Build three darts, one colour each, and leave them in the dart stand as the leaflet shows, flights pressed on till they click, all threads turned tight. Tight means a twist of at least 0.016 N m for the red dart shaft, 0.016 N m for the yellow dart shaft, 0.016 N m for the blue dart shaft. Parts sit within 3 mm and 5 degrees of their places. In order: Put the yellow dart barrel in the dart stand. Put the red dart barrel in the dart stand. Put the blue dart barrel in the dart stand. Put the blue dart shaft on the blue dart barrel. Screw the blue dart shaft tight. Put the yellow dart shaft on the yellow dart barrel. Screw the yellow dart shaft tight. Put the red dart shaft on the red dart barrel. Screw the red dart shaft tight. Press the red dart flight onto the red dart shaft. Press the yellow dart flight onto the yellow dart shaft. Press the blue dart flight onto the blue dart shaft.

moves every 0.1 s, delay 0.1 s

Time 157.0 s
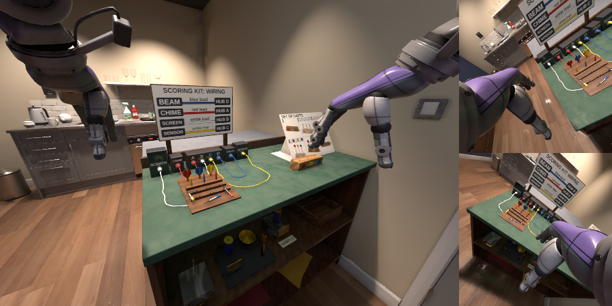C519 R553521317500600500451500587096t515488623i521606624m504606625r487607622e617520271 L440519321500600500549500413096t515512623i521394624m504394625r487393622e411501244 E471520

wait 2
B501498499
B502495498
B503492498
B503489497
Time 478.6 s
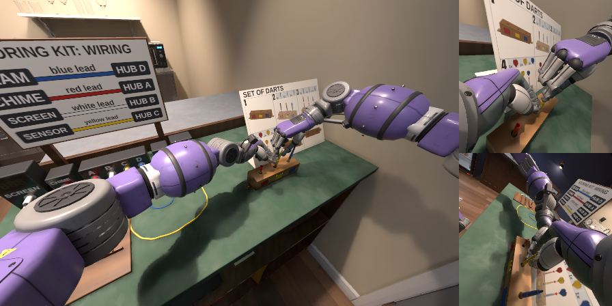C538 R543578352481598500403482482002t512534625i520558625m507544572r490541563e605536294 L539587354581559491489500401000t513458623i517451625m506456568r490459560e447551279 E476538

Rt496506500i504495500
Rt502507499i499493498
Rt507509499i495491498
Rt508509498i495491497
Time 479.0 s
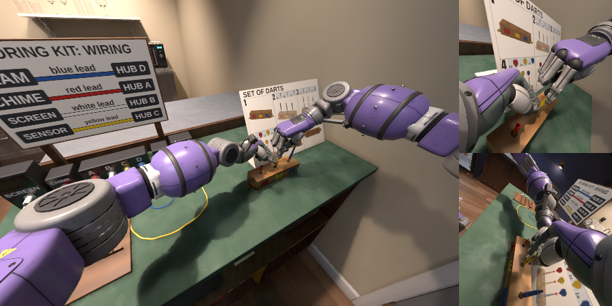C538 R543578352481598500403482482000t507541625i524551625m507544572r490541563e605536294 L539587354581559491489500401000t513458623i517451625m506456568r490459560e447551279 E476538

Rt508505500i497495499
Rt508505499i498496498
hold
Rt508506498i498494498
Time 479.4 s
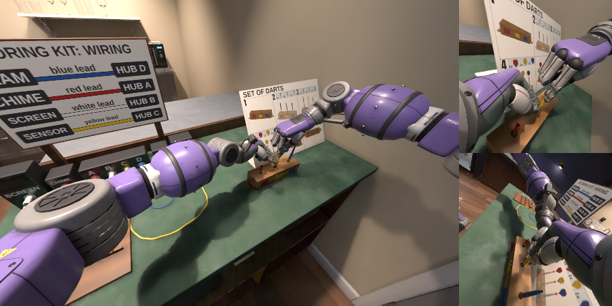C538 R543578352481598500403482482000t509540625i520552625m507544572r490541563e605536294 L539587354581559491489500401000t513458623i517451625m506456568r490459560e447551279 E476538

Rt508507497i498493497
Rt508508497
Rt508509497
hold
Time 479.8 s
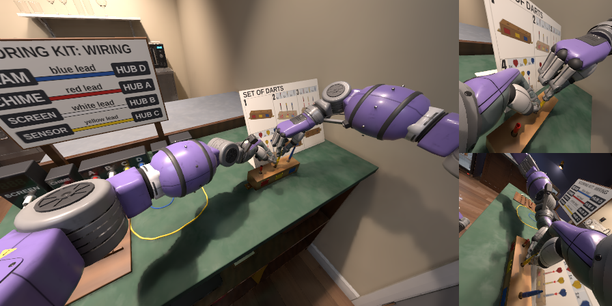C538 R543578352481598500403482482000t511538625i517553625m507544572r490541563e605536294 L539587354581559491489500401000t513458623i517451625m506456568r490459560e447551279 E476538

hold
Rt503498500i499502500
Rt502495500i498505500
Ri499505500
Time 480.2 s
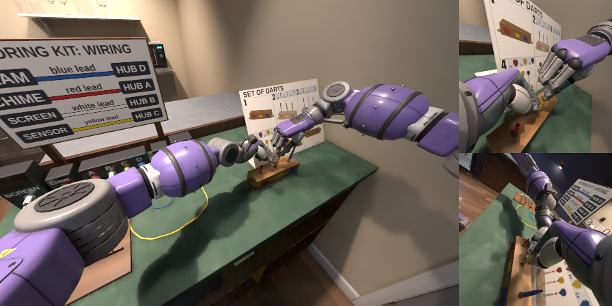C538 R543578353481598500403482482000t514537625i517555626m507544572r490541563e605536294 L539587354581559491489500401000t513458623i517451625m506456568r490459560e447551279 E476538

Rt497498500i503503500
Rt492501500i507499500
Rt491504500i509496500
Rt494506500i506494500
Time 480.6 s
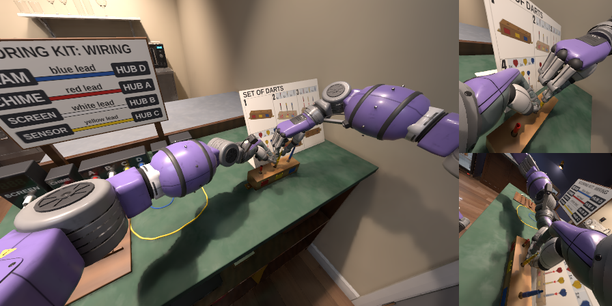C538 R543578352481598500403482482002t509534625i521558626m507544572r490541563e605536294 L539587354581559491489500401000t513458623i517451625m506456568r490459560e447551279 E476538

Rt500507499i501494499
Rt506508499i497492498
Rt509509498i495491497
Rt508505500i496495499
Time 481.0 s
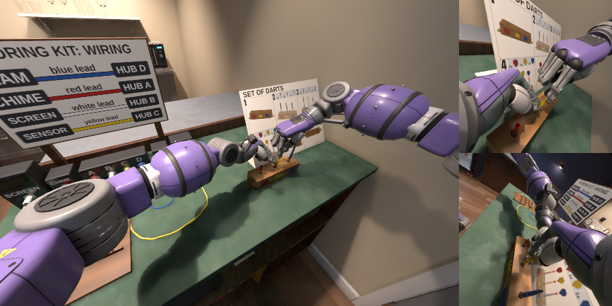C538 R543578352481598500403482482000t508541624i523551625m507544572r490541563e605536294 L539587354581559491489500401000t513458623i517451625m506456568r490459560e447551279 E476538

Rt508504499
Rt508505499
Rt508506498i498494497
Rt508507498
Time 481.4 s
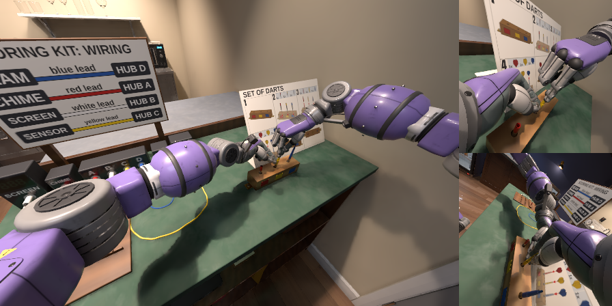C538 R543578352481598500403482482000t510540625i520552626m507544572r490541563e605536294 L539587354581559491489500401000t513458623i517451625m506456568r490459560e447551279 E476538

Rt508508497
Ri499492497
Rt507509497
hold
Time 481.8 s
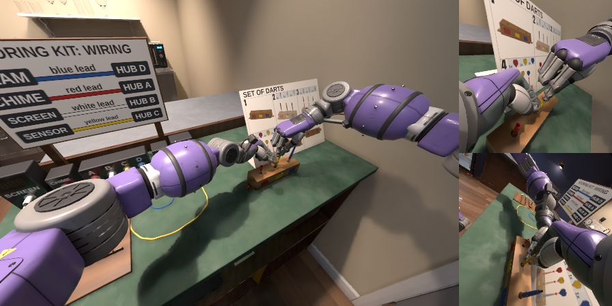C538 R543578352481598500403482482000t512539625i517554626m507544572r490541563e605536294 L539587354581559491489500401000t513458623i517451625m506456568r490459560e447551279 E476538

Rt503499500i499501500
Rt502496500i499504500
Rt502495500i500505500
Rt499497500i502503500
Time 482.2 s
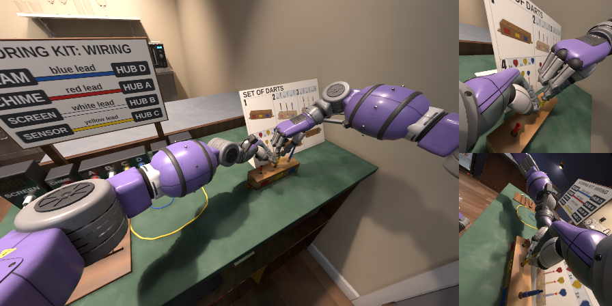C538 R543578352481598500403482482000t514535625i516556626m507544572r490541563e605536294 L539587354581559491489500401000t513458623i517451625m506456568r490459560e447551279 E476538

Rt495500500i506501500
Rt491504500i508497500
Rt492505500i507495500
Rt497506499i503494499
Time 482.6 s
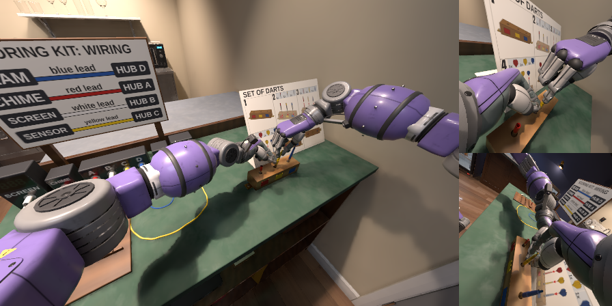C538 R543578352481598500403482482000t508535625i523557626m507544572r490541563e605536294 L539587354581559491489500401000t513458623i517451625m506456568r490459560e447551279 E476538

Rt504508499i498493498
Rt508509498i495491497
Rt509505500i496494499
Ri498496499
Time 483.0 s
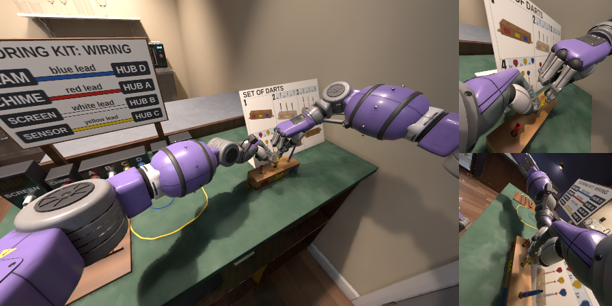C538 R543578352481598500403482482000t508542624i522551625m507544572r490541563e605536294 L539587354581559491489500401000t513458623i517451625m506456568r490459560e447551279 E476538

hold
Rt507506499i499495498
hold
Rt507506498
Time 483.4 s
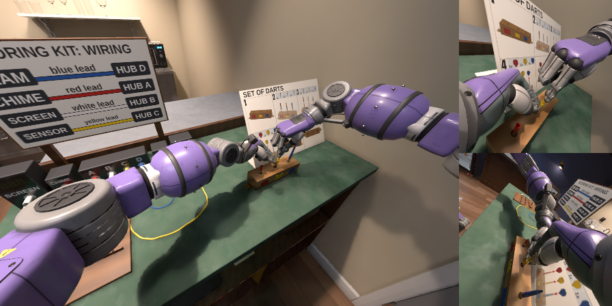C538 R543578353481598500403482482000t510540625i521552626m507544572r490541563e605536294 L539587354581559491489500401000t513458623i517451625m506456568r490459560e447551279 E476538

Ri498494497
hold
Rt507507498
Rt505509498i500492497
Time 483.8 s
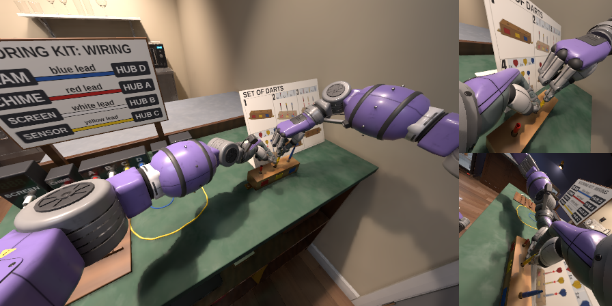C538 R543578352481598500403482482000t510539625i519553625m507544572r490541563e605536294 L539587354581559491489500401000t513458623i517451625m506456568r490459560e447551279 E476538

Rt503506498i501495498
Rt499499499i503501499
Rt497496500i503504500
Rt499496500
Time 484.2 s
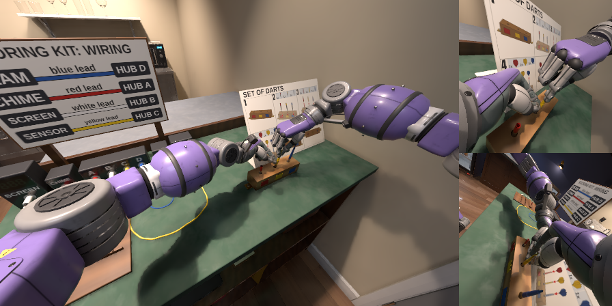C538 R543578352481598500403482482000t509538624i521554625m507544572r490541563e605536294 L539587354581559491489500401000t513458623i517451625m506456568r490459560e447551279 E476538

Rt502496500i499504500
Rt505497500i496503500
Rt505498500i495502500
Rt499500500i501500500
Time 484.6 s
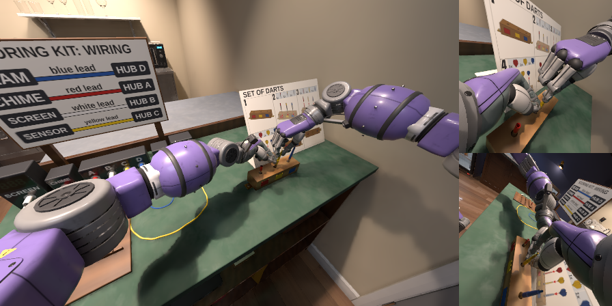C538 R543578352481598500403482482002t512534624i520558625m507544572r490541563e605536294 L539587354581559491489500401000t513458623i517451625m506456568r490459560e447551279 E476538

Rt501500500i498501500m500499502r500500501
Rt502500500m500499503r500499503
Rt503502500i496502500
Rt502506500i498497500
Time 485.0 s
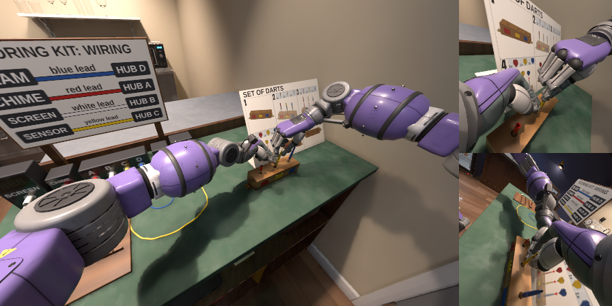C538 R543578352481598500403482482002t514534624i517559625m507543574r490540565e605536294 L539587354581559491489500401000t513458623i517451625m506456568r490459560e447551279 E476538

Rt501505500
Ri500496500
Rt501499499i501496500
Ri500496500
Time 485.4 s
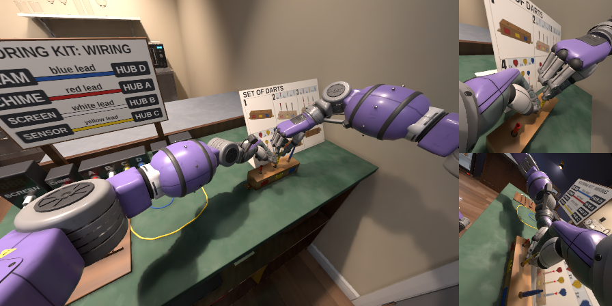C538 R543578352481598500403482482000t515537625i516556625m507543575r490540566e605536294 L539587354581559491489500401000t513458623i517451625m506456568r490459560e447551279 E476538

Rt500502500i500498500
Rt500508498i500497498m500500499r500501499
Rt501512497i501493497m500500497r500500497
hold
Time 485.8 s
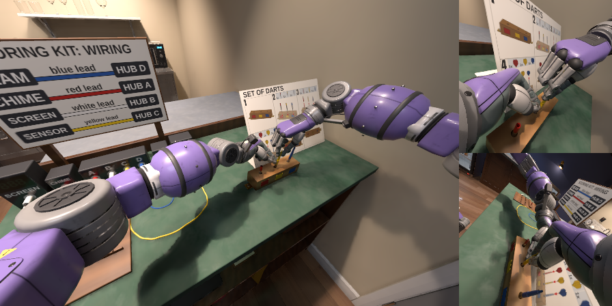C538 R543578352481598500403482482000t515537624i516555625m507543574r490540566e605536294 L539587354581559491489500401000t513458623i517451625m506456568r490459560e447551279 E476538

Rt501509497m500500497r500500497
Rm500500497r500500497
Rm500500497r500500497
Rm500500497r500500497
hold
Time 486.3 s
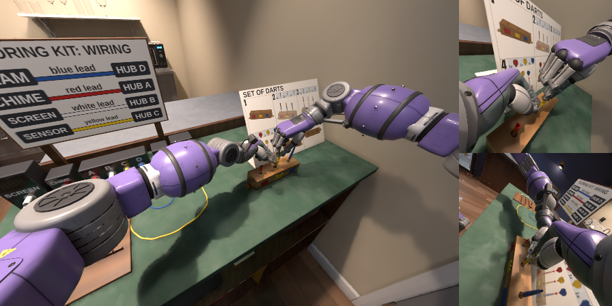C538 R543578352481598500403482482000t515538624i516555625m507544569r490540560e605536294 L539587354581559491489500401000t513458623i517451625m506456568r490459560e447551279 E476538

Rm500500497r500501497
hold
Rm500500497r500501498
hold
Rm500501498r500501499
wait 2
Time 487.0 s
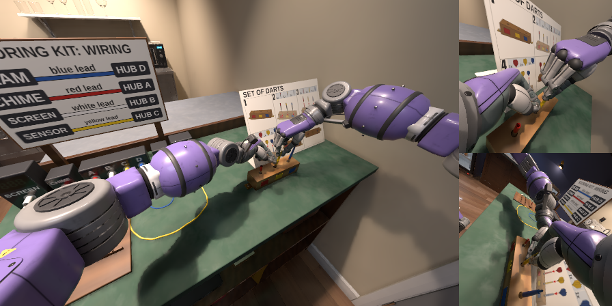C538 R543578352481598500403482482000t515538624i516555625m507545564r490542556e605536294 L539587354581559491489500401000t513458623i517451625m506456568r490459560e447551279 E476538

Rm500501499r500501499
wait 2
Rt501508498m500500501r500500501
Rt500498500i501502500m500499502r500499502
Rt499495500i500505500m500499503r500499503
Rt497496500i503504500m500500503
Rt494500500i506501500r500500502
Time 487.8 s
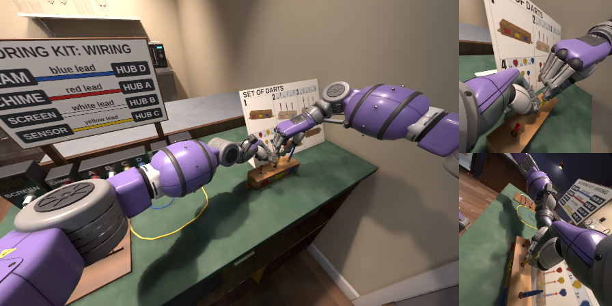C538 R543578352481598500403482482001t514535624i517557625m507545566r490542558e605536294 L539587354581559491489500401000t513458623i517451625m506456568r490459560e447551279 E476538

Rt492504500i508497500m500500502
Rt493505500i507495500r500500502
Rt498506500i502495500
Rt504507499i497493498m500500501
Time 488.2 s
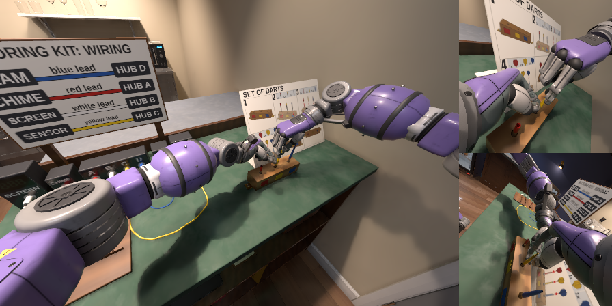C538 R543578352481598500403482482000t506538624i526555625m507545568r490542560e605536294 L539587354581559491489500401000t513458623i517451625m506456568r490459560e447551279 E476538

Rt508509498i495491497
Rt509505499i496494498m500500501r500499501
hold
Rt508505499m500500501
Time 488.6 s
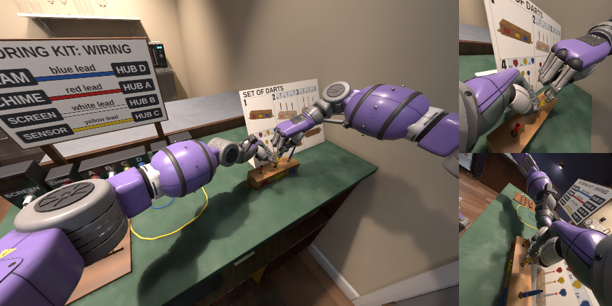C538 R543578352481598500403482482000t509541624i522551625m507545569r490541561e605536294 L539587354581559491489500401000t513458623i517451625m506456568r490459560e447551279 E476538

Ri498495498
Rt508507498
Rt508507497i498494497
Rt508508497i498493497
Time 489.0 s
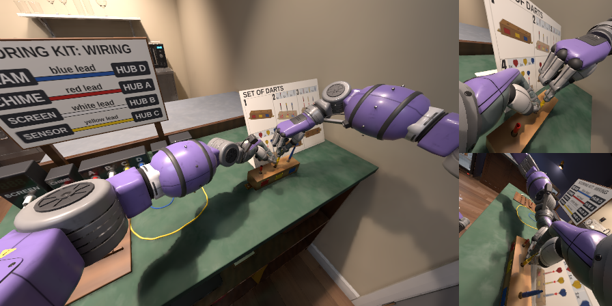C538 R543578352481598500403482482000t510540624i520553625m507545570r490541561e605536294 L539587354581559491489500401000t513458623i517451625m506456568r490459560e447551279 E476538

hold
Rt508509497
Rt504499500i499501500
Rt503497500i499504500
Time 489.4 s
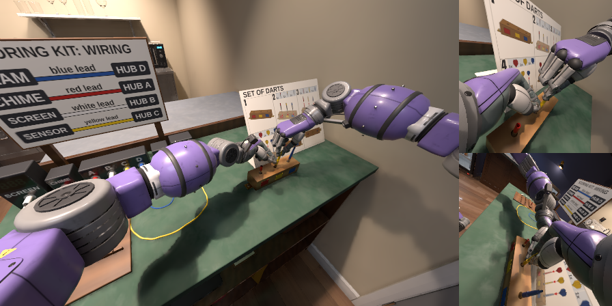C538 R543578353481598500403482482000t512538624i517554625m507545570r490541561e605536294 L539587354581559491489500401000t513458623i517451625m506456568r490459560e447551279 E476538

Rt503495500i499505500
Rt500497500i501504500
Rt496499500i505501500
Rt492503500i508498500
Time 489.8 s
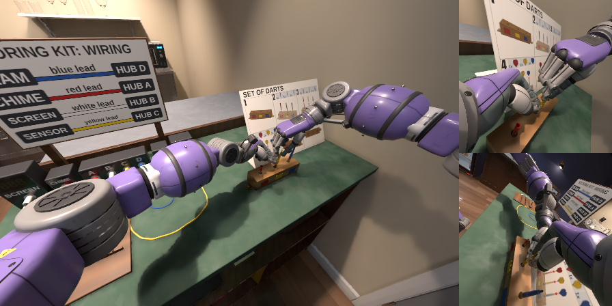C538 R543578352481598500403482482003t514534624i517559625m507545570r490541561e605536294 L539587354581559491489500401000t513458623i517451625m506456568r490459560e447551279 E476538

Rt491505500i508496500
Rt495506500i504495500
Rt501507499i499493499
Rt507509499i496491498
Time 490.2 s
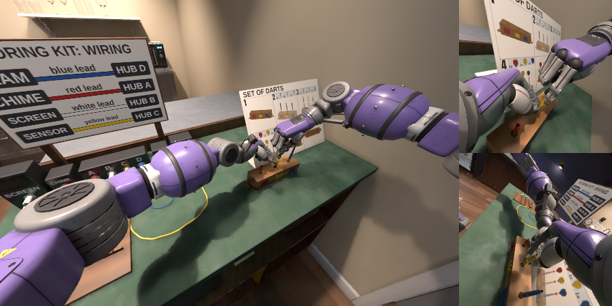C538 R543578352481598500403482482000t505539624i525554625m507545570r490541561e605536294 L539587354581559491489500401000t513458623i517451625m506456568r490459560e447551279 E476538

Rt509509498i496491497
Rt508504499i497495498
Rt508504499i498496498r500500501
Ri498495498
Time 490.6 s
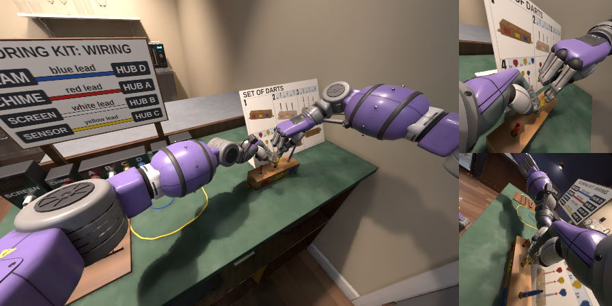C538 R543578352481598500403482482000t509541624i521551625m507545570r490541562e605536294 L539587354581559491489500401000t513458623i517451625m506456568r490459560e447551279 E476538

Rt508506498i498495498
Ri498494497
Rt509507497i498493497
hold
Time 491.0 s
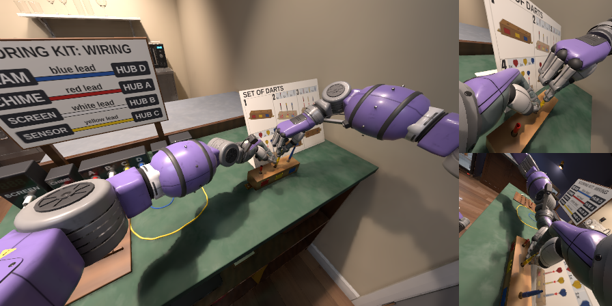C538 R543578352481598500403482482000t510540624i519553625m507545570r490541562e605536294 L539587354581559491489500401000t513458623i517451625m506456568r490459560e447551279 E476538

Rt508509497
hold
Rt503498500i499502500
Rt503495500i499505500
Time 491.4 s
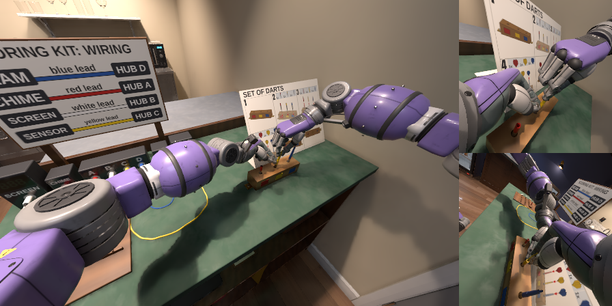C538 R543578353481598500403482482000t513538624i517554625m507545570r490541562e605536294 L539587354581559491489500401000t513458623i517451625m506456568r490459560e447551279 E476538

Rt502495500i499505500
Rt498498500i503503500
Rt493501500i507500500
Rt491504500i509496500
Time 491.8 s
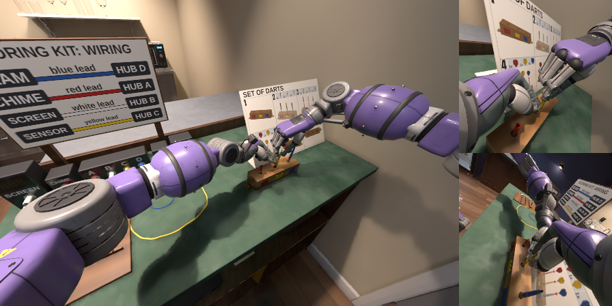C538 R543578352481598500403482482003t513534624i518559625m507545570r490541562e605536294 L539587354581559491489500401000t513458623i517451625m506456568r490459560e447551279 E476538

Rt493506500i506495500
Rt499507500i501494499
Rt505508499i497492498
Rt508509498i495491497
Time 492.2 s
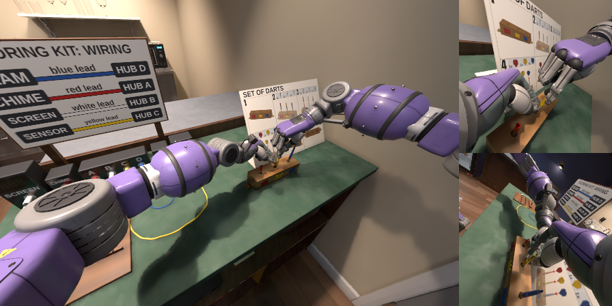C538 R543578352481598500403482482000t506540624i525553625m507545570r490541562e605536294 L539587354581559491489500401000t513458623i517451625m506456568r490459560e447551279 E476538

Rt508505499i496495499
hold
Rt508505499
Rt508506498
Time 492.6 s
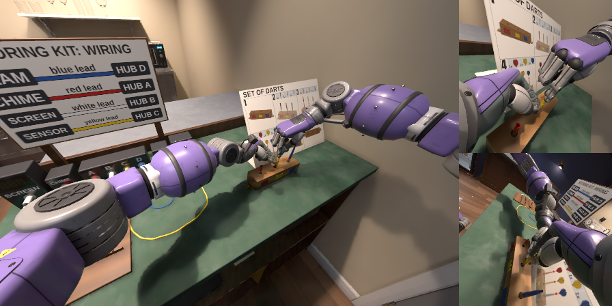C538 R543578352481598500403482482000t509541624i521552626m507545570r490541562e605536294 L539587354581559491489500401000t513458623i517451625m506456568r490459560e447551279 E476538

Rt508506498i498494497
Rt509507497
Ri498493496
Rt508509497i499492497
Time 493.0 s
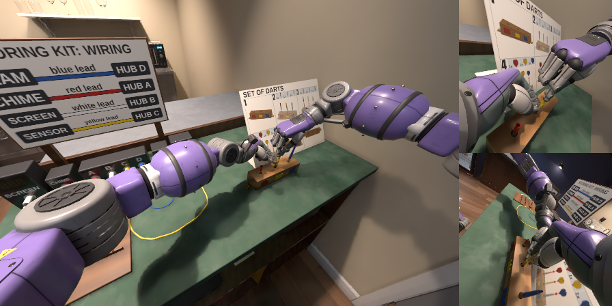C538 R543578352481598500403482482000t511539624i518553625m507545570r490541562e605536294 L539587354581559491489500401000t513458623i517451625m506456568r490459560e447551279 E476538

hold
Rt503499500i499501500
Rt502496500i499504500
Rt502495500i499505500
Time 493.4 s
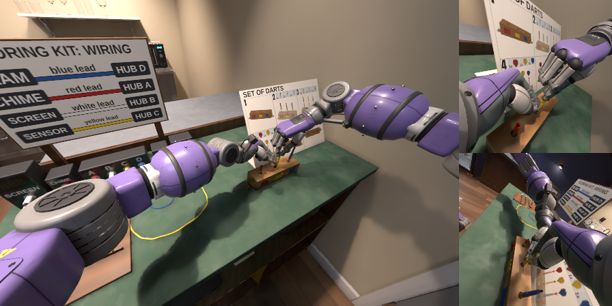C538 R543578353481598500403482482000t513537624i516555625m507545570r490541562e605536294 L539587354581559491489500401000t513458623i517451625m506456568r490459560e447551279 E476538

Rt500497500i502504500
Rt495500500i506501500
Rt491503500i508497500
Rt491505500i507495500
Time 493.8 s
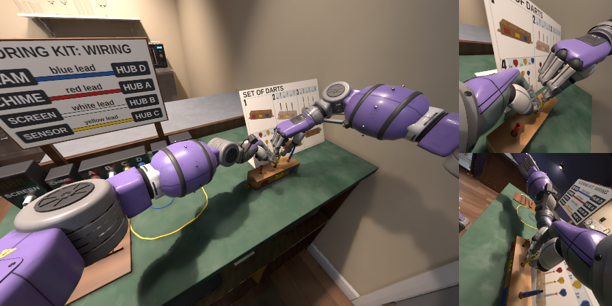C538 R543578352481598500403482482003t512534624i520559625m507545570r490541562e605536294 L539587354581559491489500401000t513458623i517451625m506456568r490459560e447551279 E476538

Rt496506499i503495499
Rt503508499i499493498
Rt508509499i496491498
Rt509508499i496491498
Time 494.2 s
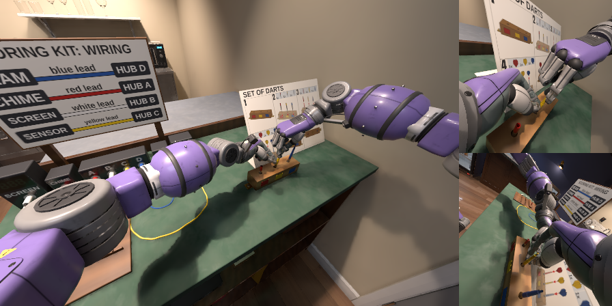C538 R543578352481598500403482482000t507541624i524551624m507545570r490541562e605536294 L539587354581559491489500401000t513458623i517451625m506456568r490459560e447551279 E476538

Rt508504500i497496499
Rt508504499
Ri498495498
Rt508506498
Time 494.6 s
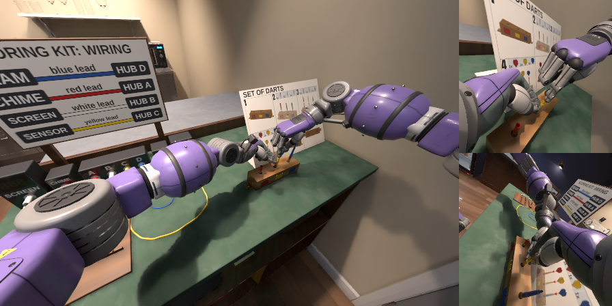C538 R543578352481598500403482482000t509541624i521552625m507545570r490541562e605536294 L539587354581559491489500401000t513458623i517451625m506456568r490459560e447551279 E476538

Rt509507497i498494497
Ri498493497
Rt508508497
hold
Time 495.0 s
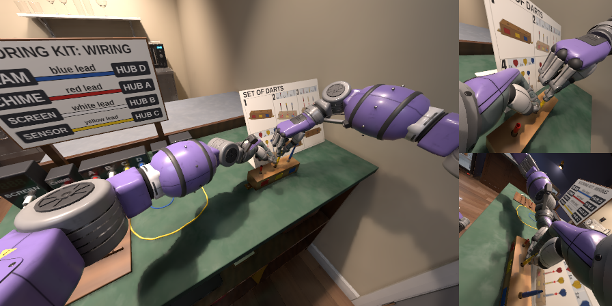C538 R543578352481598500403482482000t511539624i518553625m507545570r490541562e605536294 L539587354581559491489500401000t513458623i517451625m506456568r490459560e447551279 E476538

Rt507510497
Rt503498500i498503500
Rt503495500i498506500
Rt502495500i500505500
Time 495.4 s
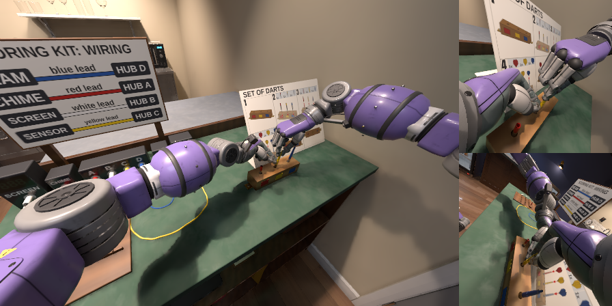C538 R543578353481598500403482482000t513537624i516555626m507545570r490541562e605536294 L539587354581559491489500401000t513458623i517451625m506456568r490459560e447551279 E476538

Rt497498500i504502500
Rt492502500i507499500
Rt491505500i508496500
Rt494506500i505495500
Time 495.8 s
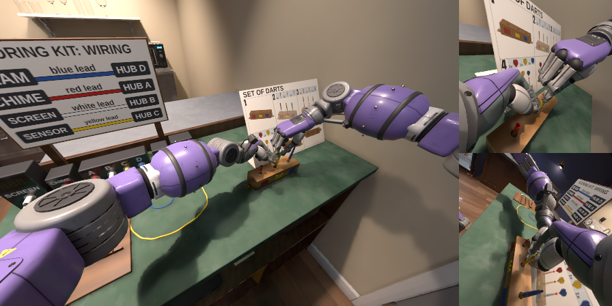C538 R543578352481598500403482482001t509535624i522558626m507545570r490541562e605536294 L539587354581559491489500401000t513458623i517451625m506456568r490459560e447551279 E476538

Rt500507500i500494499
Rt506508499i497492498
Rt509509498i496491497
Rt509504499i497495498
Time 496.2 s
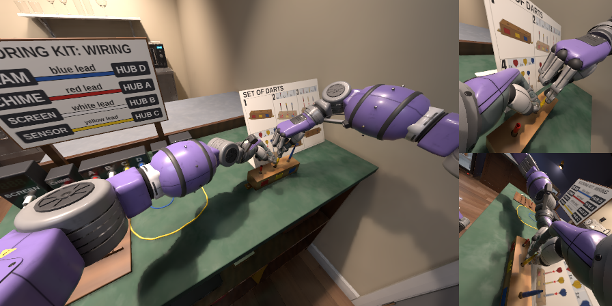C538 R543578352481598500403482482000t508542624i523551625m507545570r490541562e605536294 L539587354581559491489500401000t513458623i517451625m506456568r490459560e447551279 E476538

Rt508504499
Ri498495498
Rt508506498i498495498
hold
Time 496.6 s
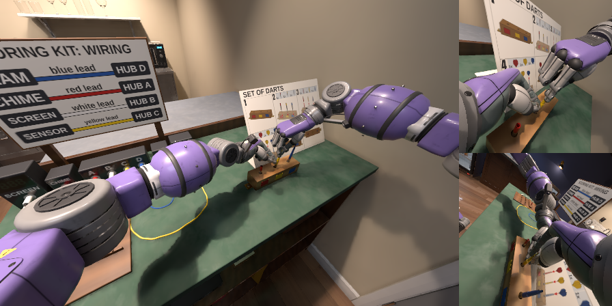C538 R543578352481598500403482482000t509541624i521552625m507545570r490541562e605536294 L539587354581559491489500401000t513458623i517451625m506456568r490459560e447551279 E476538

Rt509507497i498493497
Ri498493497
hold
hold
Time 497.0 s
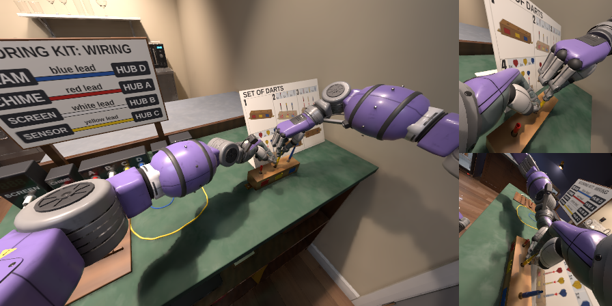C538 R543578352481598500403482482000t510540623i517553625m507545570r490541562e605536294 L539587354581559491489500401000t513458623i517451625m506456568r490459560e447551279 E476538

Rt505497501i499503500
Rt505494501i499506500
Rt505494501
Rt500497500i502503500
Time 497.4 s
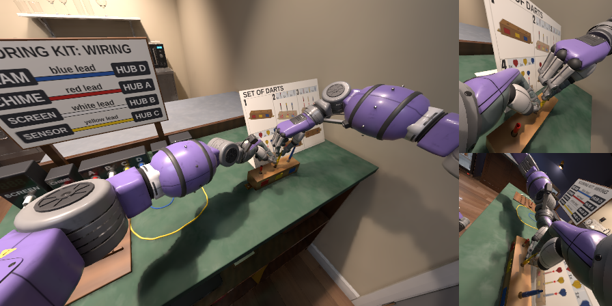C538 R543578353481598500403482482000t514536624i516557625m507545570r490541562e605536294 L539587354581559491489500401000t513458623i517451625m506456568r490459560e447551279 E476538

Rt494500500i506500500
Rt491504500i509497500
Rt492505500i507496500
Rt498506500i503495500
